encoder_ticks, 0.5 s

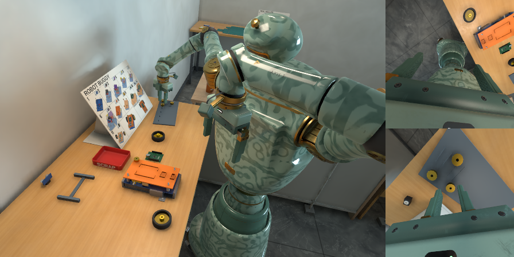R joints 73 126 -107 99 -94 59 -68, 106 -660 47, 0 0 -100, -33 94 0, 33. L joints 143 33 -98 121 162 -104 117, 333 102 350, 0 0 -100, 0 -100 0, 110. Torso joints 292. Base. Camera 683 445 728, -49 -66 -57, -84 54 9
2880,3476,833,3176,975,2718,1277,33,3669,2424,935,3426,3893,862,3380,110,292,0,0,2048

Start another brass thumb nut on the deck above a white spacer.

2885,3468,815,3175,971,2699,1293,34,3670,2423,935,3426,3893,862,3380,110,292,0,0,2048
